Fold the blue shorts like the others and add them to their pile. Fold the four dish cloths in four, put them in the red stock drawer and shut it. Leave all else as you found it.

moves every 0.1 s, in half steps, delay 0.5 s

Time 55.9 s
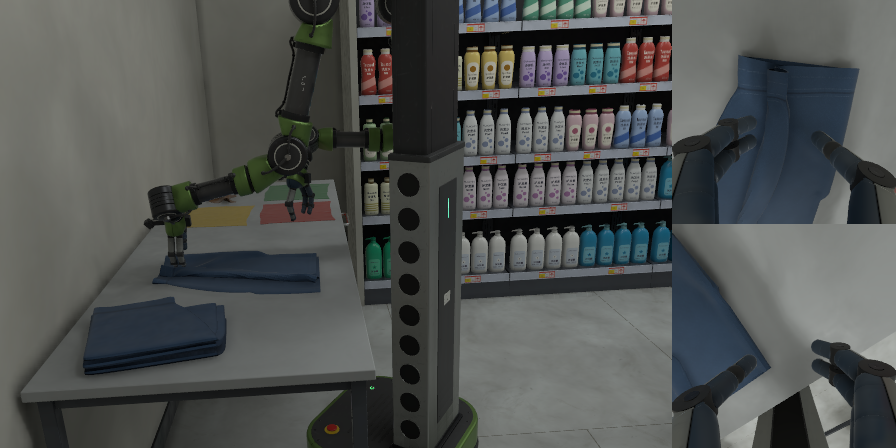C518 R465636710500600501552499585059t500461645i512538646m488538646e560575721 L385649653496596529499471596059t500539645i512462647m488463647e472575627

L582504498485508499500
L561506501483508499500
L539506502478508499500
L521506506476506497500
L509506508472502497500
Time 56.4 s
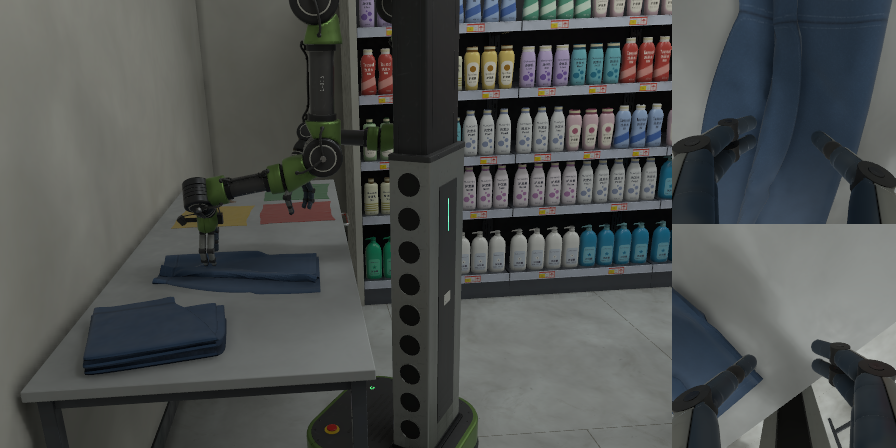C518 R464635719500600500559500581059t500461645i512538646m488538646e559575719 L408650653498598518505483598059t500539645i512462647m488462647e494576628

L504508511470500497500
L503510514469500496500
L501512515469500496500
L502512512471500495500
L503516508473500496500
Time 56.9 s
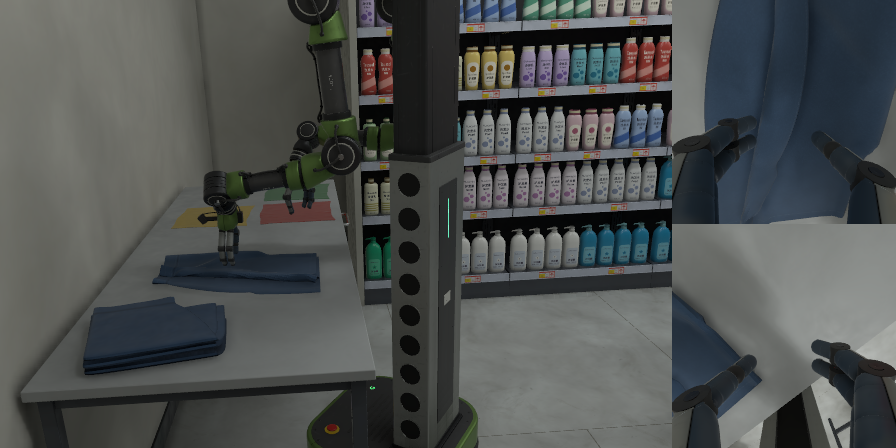C518 R464635719500600500559500580059t500461645i512538646m488538646e559575719 L419651653500600503510497599059t500539645i512462647m488462647e500575627

L501518502480500498500
L499520498
L502522493494500500500
L501522491
L501516489
